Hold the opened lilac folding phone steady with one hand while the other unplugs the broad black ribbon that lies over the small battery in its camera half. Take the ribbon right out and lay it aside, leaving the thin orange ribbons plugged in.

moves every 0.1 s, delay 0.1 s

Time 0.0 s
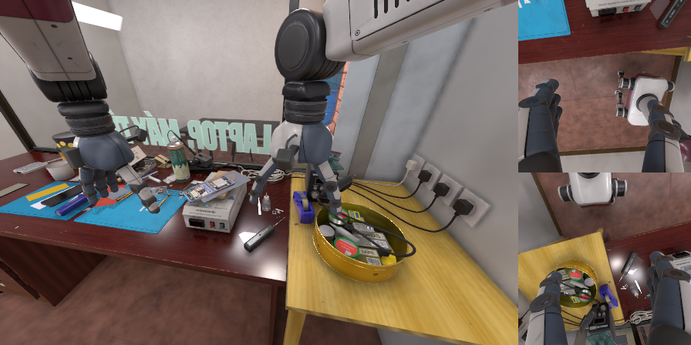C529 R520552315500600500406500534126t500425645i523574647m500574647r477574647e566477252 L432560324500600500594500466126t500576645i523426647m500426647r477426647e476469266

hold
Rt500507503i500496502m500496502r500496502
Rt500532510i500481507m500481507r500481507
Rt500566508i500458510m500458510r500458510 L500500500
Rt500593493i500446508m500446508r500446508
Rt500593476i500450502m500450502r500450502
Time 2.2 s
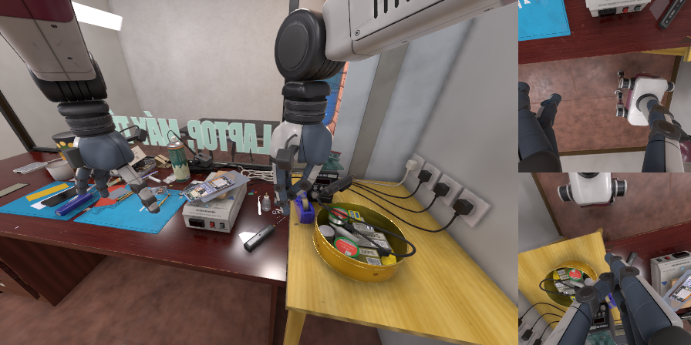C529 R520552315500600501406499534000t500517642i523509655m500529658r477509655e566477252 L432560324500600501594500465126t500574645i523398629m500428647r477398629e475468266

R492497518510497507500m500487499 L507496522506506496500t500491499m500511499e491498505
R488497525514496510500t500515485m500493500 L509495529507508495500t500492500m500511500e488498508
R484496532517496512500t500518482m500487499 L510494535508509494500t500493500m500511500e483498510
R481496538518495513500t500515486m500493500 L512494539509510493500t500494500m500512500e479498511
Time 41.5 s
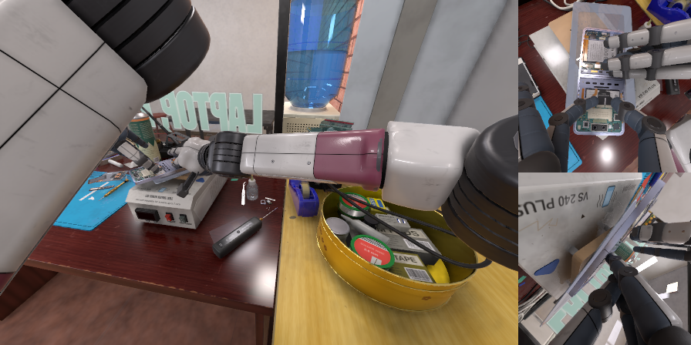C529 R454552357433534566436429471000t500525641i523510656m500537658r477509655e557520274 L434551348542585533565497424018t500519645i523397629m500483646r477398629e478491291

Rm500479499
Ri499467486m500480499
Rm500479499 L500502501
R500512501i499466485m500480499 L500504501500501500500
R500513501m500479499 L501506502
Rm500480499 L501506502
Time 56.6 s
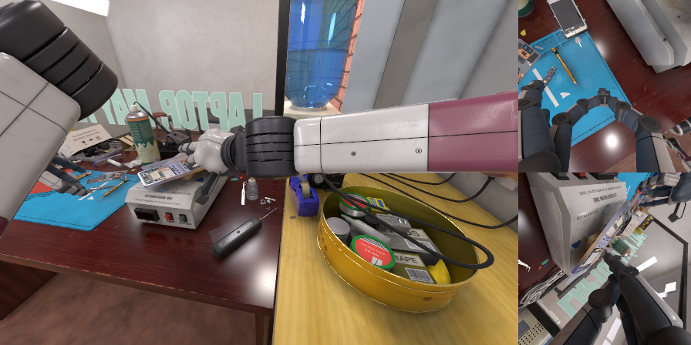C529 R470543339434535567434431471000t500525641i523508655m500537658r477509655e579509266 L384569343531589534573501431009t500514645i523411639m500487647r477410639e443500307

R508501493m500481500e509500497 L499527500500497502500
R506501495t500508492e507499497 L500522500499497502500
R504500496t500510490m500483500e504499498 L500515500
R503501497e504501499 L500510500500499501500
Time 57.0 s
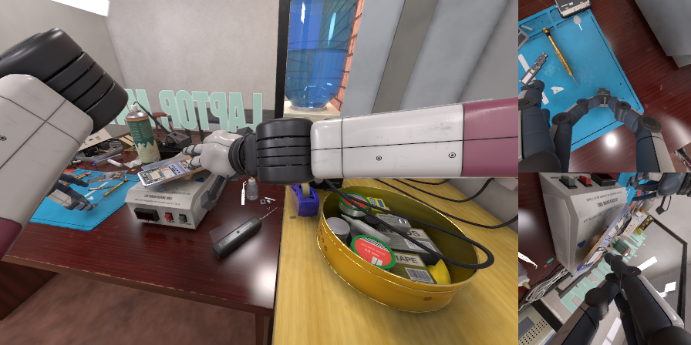C529 R473542336434535566434431471000t500523641i523509655m500536658r477509655e583508265 L383580343527590535576503435009t500514645i523411639m500487647r477410639e443505309

Rt500512489m500485500e501501500 L500506500
Rt500512489m500487500
R500500500t500513488
Rt500512490
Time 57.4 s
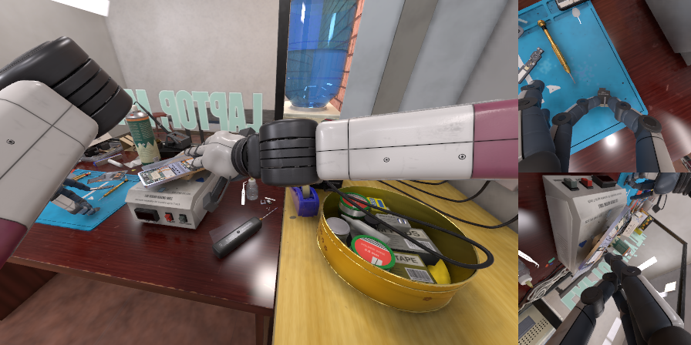C529 R474542335434536566434431472000t500522641i523509655m500535658r477509655e584508264 L383583343526590535576503435009t500514645i523411639m500487647r477410639e443506310

hold
Rt500512490m500488499
Rt500514488m500489499
Rt500512490m500489499 L500500499
Rm500488498 L501499498
Rt500513489
Rt500513490m500491497
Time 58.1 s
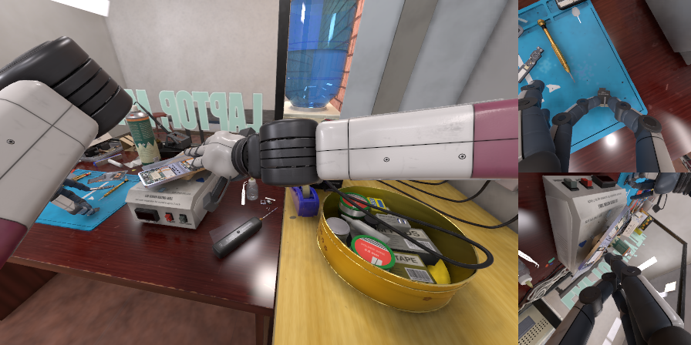C529 R474542335434536566434431472000t500521641i523509655m500534658r477509655e584508264 L383582342526590535576504435009t500514645i523411639m500487647r477410639e443506310

Rt500508493m500488497
Rm500485497
Rt500505494m500488499
L499501500
L499502500
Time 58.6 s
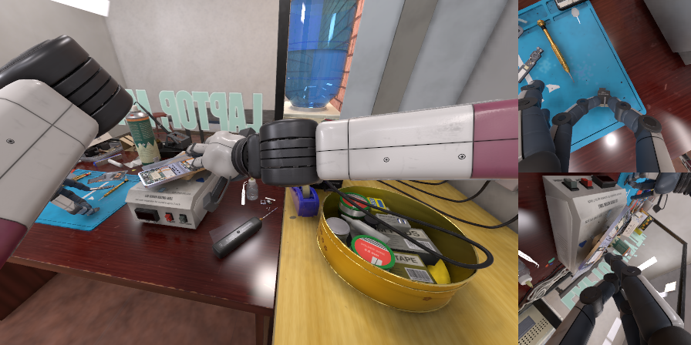C529 R474542335434536566434431472000t500524638i523509655m500532655r477509655e584508264 L384582342526590535576504435009t500514645i523411639m500487647r477410639e443506310

Rt500506494m500489500 L500502500
L500502500
Rt500506493 L500502500
L500503500
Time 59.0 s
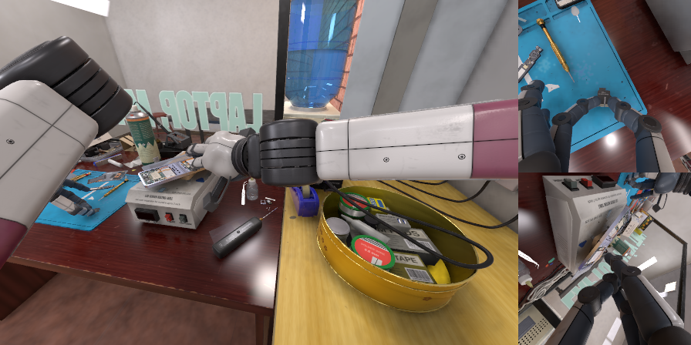C529 R474542335434536566434431472000t500524638i523509655m500532656r477509655e584508264 L383583342526590535576503435009t500514645i523411639m500487647r477410639e443506310

Rm500490500
Rt500507493
hold
Rt500509492
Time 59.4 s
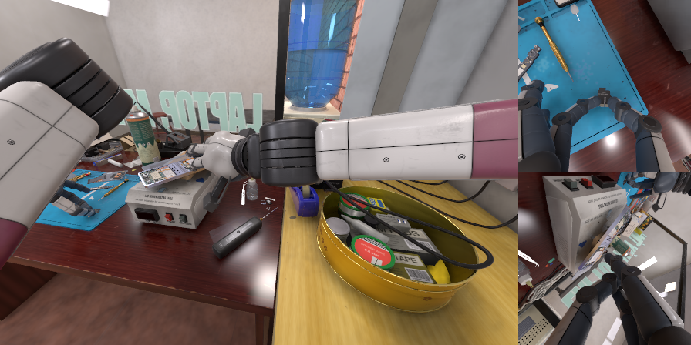C529 R474542335434536566434431472000t500523637i523509655m500532657r477509655e584508264 L383584342526590535576503435009t500514645i523411639m500487647r477410639e443506310

Rt500508493m500489500
Rm500491500
Rt500510492 L500501500
L500502500
Rt500508493m500490499 L500502500
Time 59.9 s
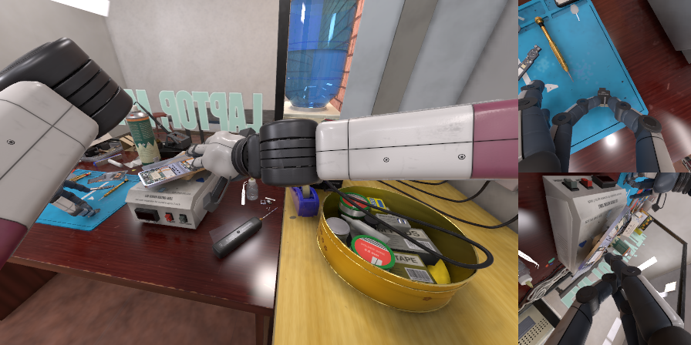C529 R474542335434536566434431472000t500523637i523509655m500533657r477509655e584508264 L383584342526590535576504435009t500514645i523411639m500487647r477410639e443506310

Rt500509492m500491499 L500502500
Rt500508493m500490499
Rt500507494
Rm500490499 Lt500496498m500507497
Rt500508494 Lt500495498i500501501m500508497r500501500
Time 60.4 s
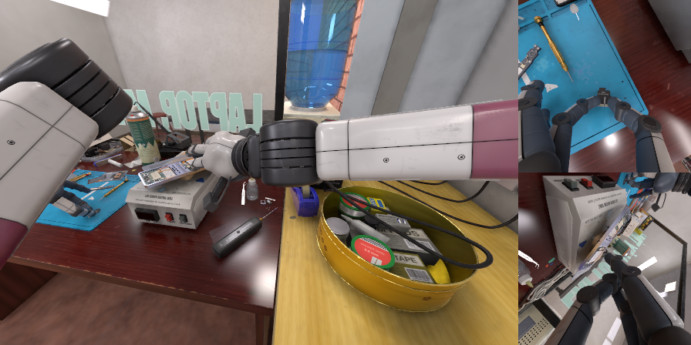C529 R474543335434536566434431472000t500523637i523509655m500532657r477509655e584508264 L383584342526590535576503435009t500513645i523411639m500486647r477410639e443507310

Rt500509492m500489498 L500500500i500502502m500509497r500502501
Rm500490499 Lt500498499i500499500m500505498r500498499
Rt500506494 L500501501t500506500i500492494m500497499r500491494
Rt500506494m500490500 Lt500511500i500489492m500491499r500487490
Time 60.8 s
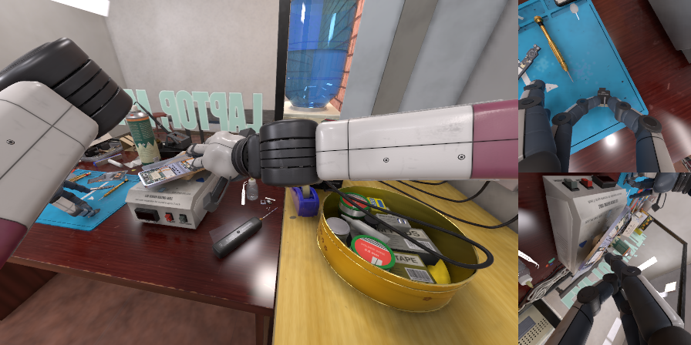C529 R474542335434536566434431472000t500524637i523509655m500532656r477509655e584508264 L383584342526590535576503435009t500514645i523411639m500487647r477410639e443506310

Rt500508493 Lt500512500i500489492m500489500r500491492
Rt500506494m500490500 Lt500512501i500492493r500493494
Rt500507493 Lt500511501
Rt500508493 Lt500509501
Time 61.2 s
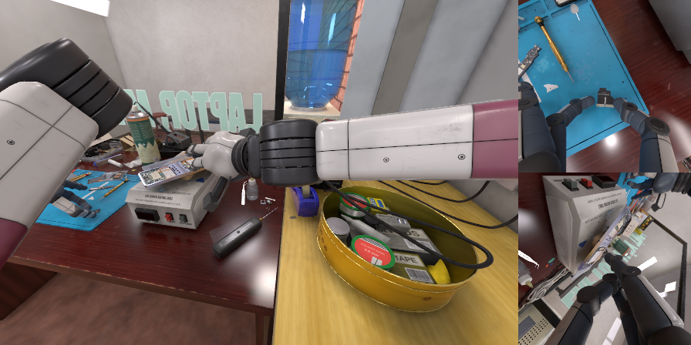C529 R474542335434536566434431472000t500524637i523509655m500533656r477509655e584508264 L383584343526590535576503435029t500523644i523400631m500477646r477398630e443507310

Rt500507494 Li500498498
Rm500488499 Li500498498
Rt500509493m500490499 L500500500
L500496500
L500490500t500502500i500495496
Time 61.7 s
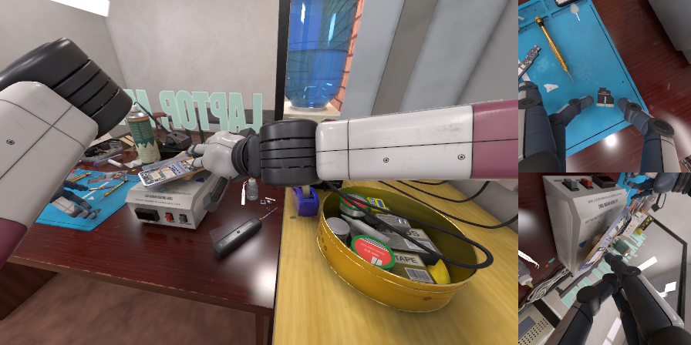C529 R474543335434536566434431472000t500524637i523509655m500532656r477509655e584508264 L383584342526590535576503435036t500529645i523402634m500476646r477397629e443506310

Rt500506495 L500479500t500498500
Rt500507494 L500469500t500496500e506487493
Rm500489499 L500463500e505487493
Rt500506494 L500462500t500497500i500498498
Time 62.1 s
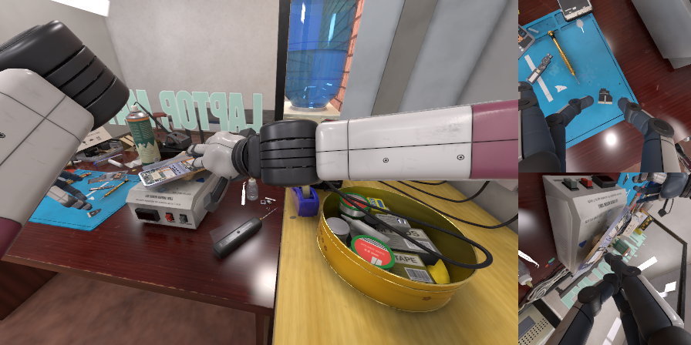C529 R474543335434536566434431472000t500525637i523509655m500533656r477509655e584509264 L383574343526590536576504435035t500528645i523399631m500476646r477397629e444503308

Rt500507493 L500467500t500498500
L501473500
Rt500506494m500490500 L500485499i500498498
Rt500507493 L500494500
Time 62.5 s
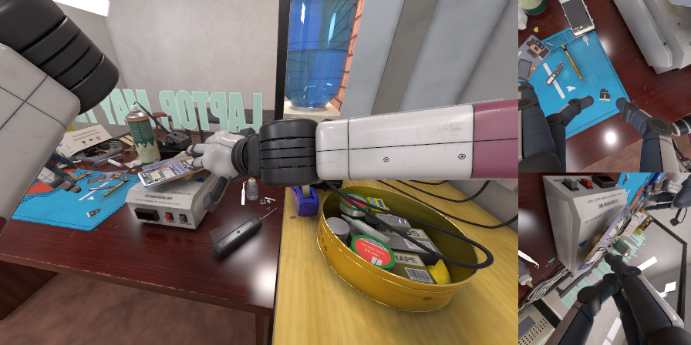C529 R474542335434536566434431471000t500525636i523509655m500533656r477509655e584508264 L383561342526590535576504435032t500526645i523399631m500476646r477397629e445497305

Rt500509491 L500500501i500497497
Rt500508493m500487499
Rm500489499
Rm500487499
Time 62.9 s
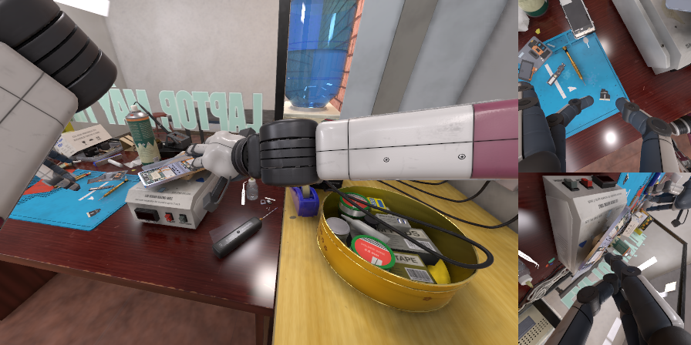C529 R474542335434536566434431472000t500525636i523509655m500533656r477509655e584508264 L383560342526590535576504435032t500526645i523399631m500476646r477397629e445496304

Rt500506495m500489499
Rt500508494m500490499
hold
Rt500507494m500490499
